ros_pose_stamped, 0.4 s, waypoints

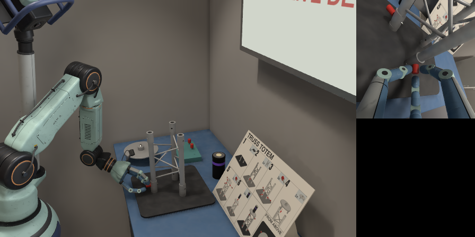R 299 317 49, 87 -8 -48, 6 -96 26, 19, tips 0 -17 146, 15 10 146, -16 9 146. Base. Camera 622 -834 858, -14 91 -40, 99 13 -4
pose: {position: {x: 0.2989, y: 0.3168, z: 0.0488}, orientation: {x: 0.856, y: 0.093, z: 0.498, w: 0.100}}
gripper: {position: 0.0189}
thumb: {thumb_x: 0.0000, thumb_y: -0.0170, thumb_z: 0.1458}
index: {index_x: 0.0146, index_y: 0.0100, index_z: 0.1461}
middle: {middle_x: -0.0155, middle_y: 0.0085, middle_z: 0.1457}
base: {forward: 0.0000, left: 0.0000, turn_left: 0.000}

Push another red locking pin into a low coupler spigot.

pose: {position: {x: 0.2715, y: 0.3293, z: 0.0673}, orientation: {x: 0.864, y: 0.000, z: 0.500, w: 0.053}}
gripper: {position: 0.0272}
thumb: {thumb_x: 0.0000, thumb_y: -0.0219, thumb_z: 0.1468}
index: {index_x: 0.0186, index_y: 0.0110, index_z: 0.1461}
middle: {middle_x: -0.0185, middle_y: 0.0105, middle_z: 0.1457}
base: {forward: -0.0002, left: 0.0000, turn_left: 0.000}
